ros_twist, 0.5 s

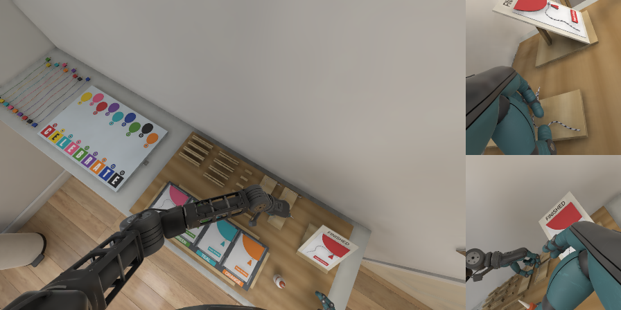R -23 -251 145, 63 76 -13, 77 -64 -1, 96, tips 16 -12 123, 24 106 124, 6 106 126, -10 40 66. L 283 -178 34, 0 -3 -100, 13 99 -3, 5, tips 18 -33 106, 18 -62 108, 7 -44 74, -10 -40 67. Base. Head 3 69. Camera 216 3 874, 36 2 -93, 4 -100 0

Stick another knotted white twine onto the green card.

right_twist: {linear: {x: 0.000, y: 0.000, z: 0.000}, angular: {x: 0.00, y: 0.00, z: 0.00}}
right_gripper: {position: 0.096}
right_thumb: {thumb_x: 0.000, thumb_y: 0.000, thumb_z: 0.000}
right_index: {index_x: 0.000, index_y: 0.000, index_z: 0.000}
right_middle: {middle_x: 0.000, middle_y: 0.000, middle_z: 0.000}
right_ring: {ring_x: 0.000, ring_y: 0.000, ring_z: 0.000}
left_twist: {linear: {x: 0.004, y: -0.018, z: -0.033}, angular: {x: 0.00, y: 0.00, z: 0.00}}
left_gripper: {position: 0.005}
left_thumb: {thumb_x: 0.000, thumb_y: 0.000, thumb_z: 0.000}
left_index: {index_x: 0.000, index_y: 0.000, index_z: 0.000}
left_middle: {middle_x: 0.000, middle_y: 0.000, middle_z: 0.000}
left_ring: {ring_x: 0.000, ring_y: 0.000, ring_z: 0.000}
cmd_vel: {linear: {x: 0.000, y: 0.000}, angular: {z: 0.000}}
head: {pan: 0.00, tilt: 0.00}
